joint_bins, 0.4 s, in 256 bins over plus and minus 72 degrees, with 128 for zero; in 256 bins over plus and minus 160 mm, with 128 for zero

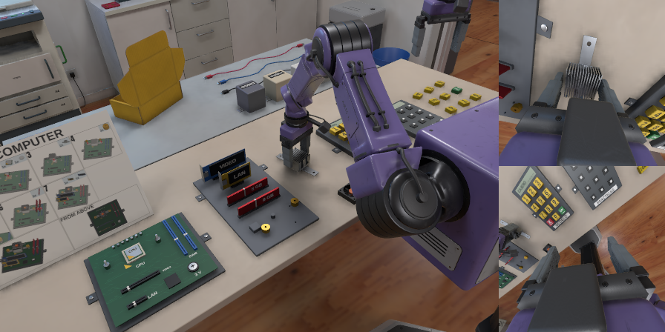R joints 155 49 52 107 91 118 -151, 421 -230 319, 0 0 -100, -39 -92 0, 94. L joints 130 -12 10 85 14 -51 46, 551 114 28, 0 0 -100, 30 -95 0, 68. Torso joints 708. Base. Camera -205 612 718, 72 -32 -62, -46 -88 -8

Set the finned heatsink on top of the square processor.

128 128 128 128 128 128 128 255 128 128 128 128 128 128 128 174 128 128 128 128
